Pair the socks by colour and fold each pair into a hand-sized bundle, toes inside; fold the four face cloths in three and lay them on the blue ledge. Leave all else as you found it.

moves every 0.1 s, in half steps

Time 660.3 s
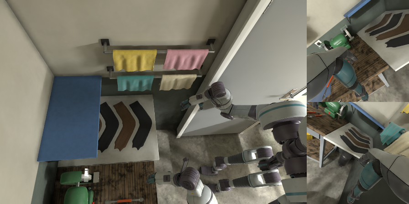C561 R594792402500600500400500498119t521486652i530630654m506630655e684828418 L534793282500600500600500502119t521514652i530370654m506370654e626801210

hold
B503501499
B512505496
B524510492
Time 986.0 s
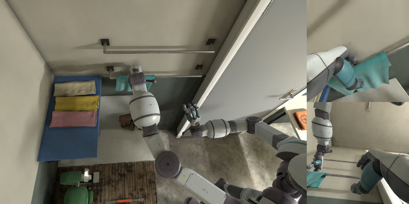C561 R583781401450460576522408466069t521513653i530603655m506603654e717810381 L492748431496598517519518403052t521478653i530406655m506406654e532717290

L500522502
L500516500
hold
hold
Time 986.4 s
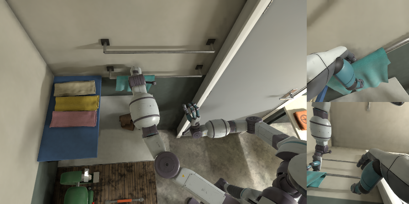C561 R583781401450460576522408466069t521513653i530603655m506603654e717810381 L492751431496598517519518403052t521478653i530406655m506406654e532719290

hold
hold
Lt500497500i500502500m500501500
Lt500494500i500505500m500504500
Lt500494500i500505500
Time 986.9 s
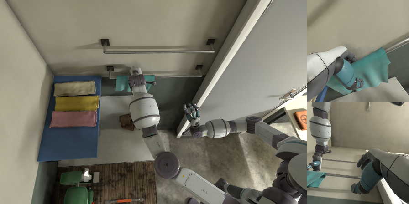C561 R583781401450460576522408466069t521513653i530603655m506603654e717810381 L492751431496598517519518403047t521475653i530408655m506407654e532719290

Lt500495500i500505500m500504500
Lt500496500i500505500m500504500
Lt500496500i500505500m500504500
Lt500496500i500505500m500504500
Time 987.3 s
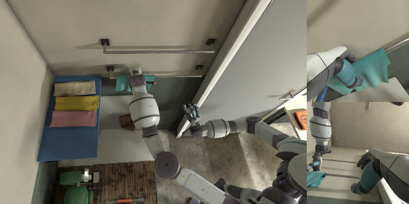C561 R583781401450460576522408466069t521513653i530603655m506603654e717810381 L492751431496598517519518403035t521470653i530415655m506412654e532719290

Lt500496500i500505500m500504500
Lt500496500i500505500m500504500
Lt500496500i500505500m500504500
Lt500496500i500505500m500504500
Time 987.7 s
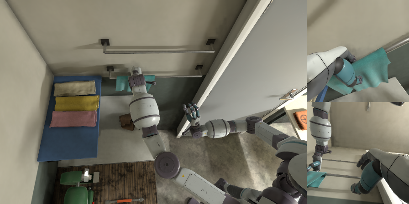C561 R583781401450460576522408466069t521513653i530603655m506603654e717810381 L492751431496598517519518403025t522465653i530421655m506418654e532719290

Lt500495500i500505500m500504500
Lt500495500i500506500m500504500
Lt500495500i500506500m500504500
Lt500495500i500506500m500504500
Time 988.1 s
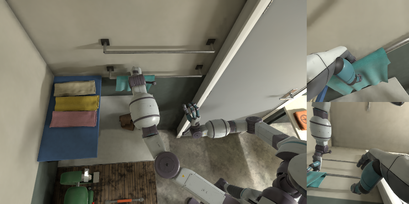C561 R583781401450460576522408466069t521513653i530603655m506603654e717810381 L492751431496598517519518403014t522460653i530427655m506422654e532719290

Lt500495500i500506500m500504500
Lt500495500i500506500m500504501
Lt499494499i500507499m500504500
Lt500494500i500503499m500505500
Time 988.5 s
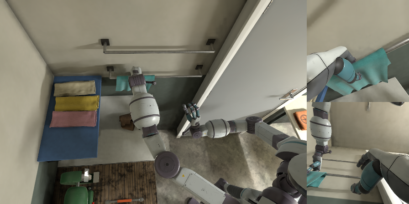C561 R583781401450460577522408466069t521513653i530603655m506603654e717810381 L492751431496598517519517403005t522455654i530431656m506428655e532718290

Lt500494499m500506499
Lt500498499m500505500
Lt500499499m500506500
Lm500506499
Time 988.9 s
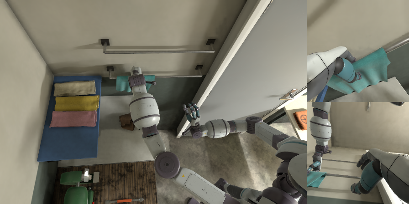C561 R583781401450460576522408466069t521513653i530603655m506603654e717810381 L492751431496598517519517403003t522455654i530430656m506433655e532719290

Lm500506499
L500500500t500494498i500506498m500502499
Lt500490497i499509497m500502498
Lt501486496i499511496m500503497
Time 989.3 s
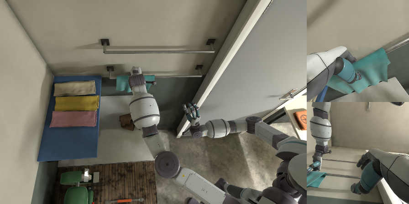C561 R583781401450460576522408466069t521513653i530603655m506603654e717810381 L492751431496598517519517403001t522455654i530432656m506434655e532718290

hold
hold
Li500510497
L500500500
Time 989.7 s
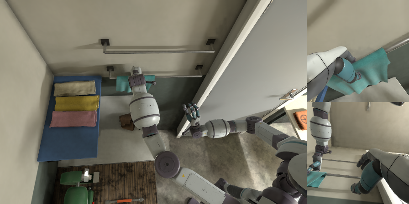C561 R583781401450460576522408466069t521513653i530603655m506603654e717810381 L492751431496598517519517403001t522454654i530432656m505434655e532718290

hold
hold
L500500500
hold
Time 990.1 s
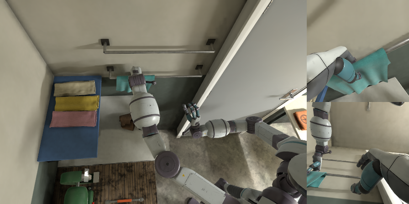C561 R583781401450460576522408466069t521513653i530603655m506603654e717810381 L492751431496598517519517403001t522454654i530432656m505434654e532718290

L500500502
hold
L500500502
hold
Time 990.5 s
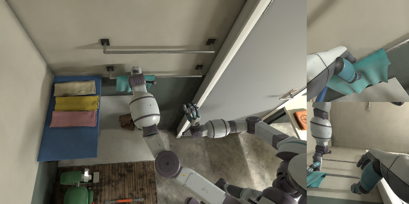C561 R583781401450460576522408466069t521513653i530603655m506603654e717810381 L492751432496598517519517403001t522454654i530433656m505434654e532718291

hold
L498500502
hold
hold
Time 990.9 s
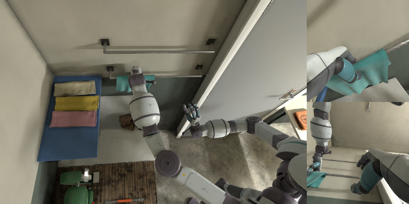C561 R583781401450460576522408466069t521513653i530603655m506603654e717810381 L492751432496598517519518403001t522454654i530433656m505434654e533718291

hold
hold
hold
hold
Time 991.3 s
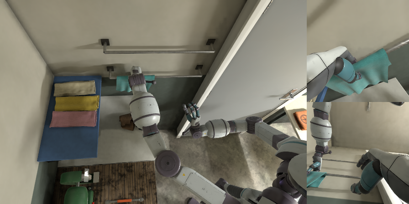C561 R583781401450460576522408466069t521513653i530603655m506603654e717810381 L492751432496598517519518403001t522454654i530433656m505434654e533718291

hold
hold
hold
L506502501
L512502502
